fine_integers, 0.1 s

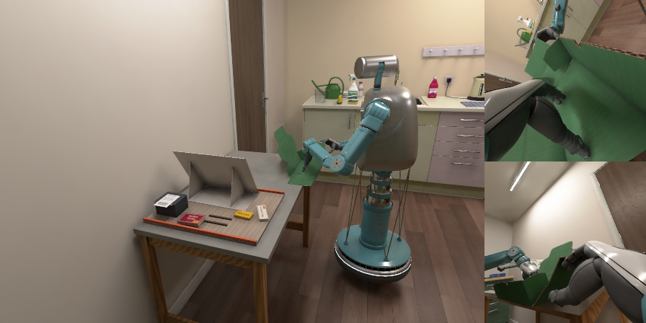R 352 -228 64, 17 96 -22, 72 3 69, 53, tips 15 12 124, 21 80 125, 4 81 125. L 455 19 15, 31 -3 -95, 1 100 -2, 96, tips 16 11 123, 21 -102 125, 4 -99 125. Base. Camera 131 1803 771, 37 -86 -37, -93 -37 -6
35153,-22822,6440,-10214,-19509,-16742,5338,1501,1222,12445,2072,8023,12543,419,8097,12496,45472,1885,1542,54,28227,-370,9600,1607,1110,12334,2085,-10192,12493,391,-9934,12495,0,0,0

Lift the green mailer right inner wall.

36096,-20821,8420,-9011,-21208,-16889,5420,1506,1284,12443,2099,8137,12551,422,8104,12492,45467,2399,182,27,28328,-208,8208,1958,562,12527,2195,-9263,12690,394,-9953,12494,11,3,0
